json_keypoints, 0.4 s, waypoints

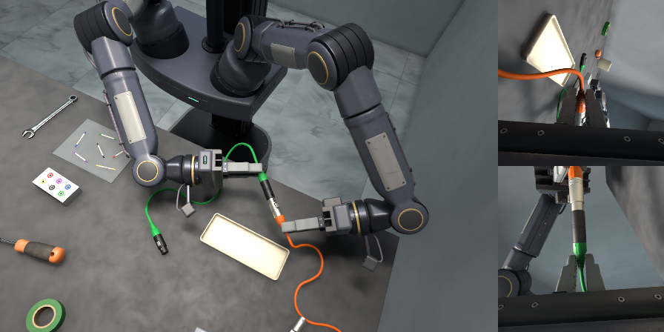R 374 382 112, -54 84 3, -15 -6 -99, 12. L 446 500 94, 52 -79 -33, 39 -13 91, 12. Camera 725 519 721, -49 -22 -85, -51 86 8
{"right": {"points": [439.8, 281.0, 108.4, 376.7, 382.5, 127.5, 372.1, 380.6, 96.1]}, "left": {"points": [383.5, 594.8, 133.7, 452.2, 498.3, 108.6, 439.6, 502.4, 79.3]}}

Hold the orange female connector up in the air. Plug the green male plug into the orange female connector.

{"right": {"points": [441.3, 283.6, 107.2, 377.5, 384.8, 121.0, 374.6, 383.6, 101.3]}, "left": {"points": [382.3, 592.8, 133.6, 448.4, 496.9, 103.2, 440.6, 499.4, 85.0]}}
